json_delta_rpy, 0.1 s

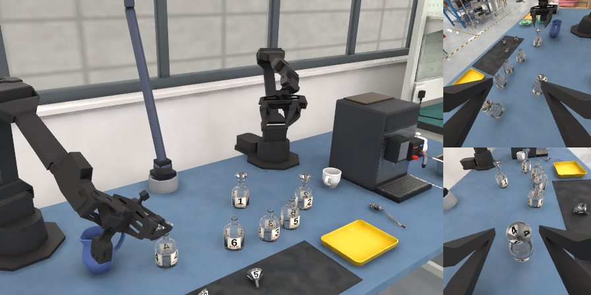R 357 -217 119, -9 81 -59, 100 8 -5, 60. L 278 242 248, 40 -70 -59, -91 -38 -16, 66. Camera 1073 -605 631, -73 58 -37, 62 78 1

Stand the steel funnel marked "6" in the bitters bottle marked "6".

{"right": {"position": {"x": -9.1, "y": -7.7, "z": 16.6}, "rotation": {"roll": -0.1, "pitch": -0.1, "yaw": 0.0}}, "left": {"position": {"x": 15.4, "y": 7.3, "z": -15.8}, "rotation": {"roll": 0.1, "pitch": 0.7, "yaw": -2.0}}}
